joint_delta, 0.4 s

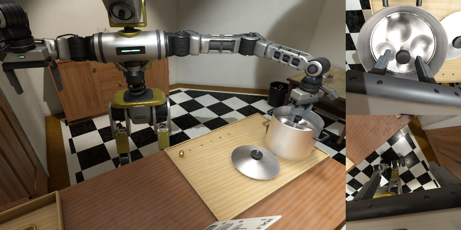R joints 111 67 -79 117 -68 112 -124, 340 -280 368, 0 0 -100, 0 -100 0, 110. L joints 86 83 -92 58 93 -85 -18, 357 657 172, 1 0 -100, 13 -99 0, 55. Torso joints 455. Base. Camera 968 60 638, -83 11 -55, 14 99 -2

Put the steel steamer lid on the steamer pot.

R496503498505496495500500 L548463534560464428598509 T504 B500500500
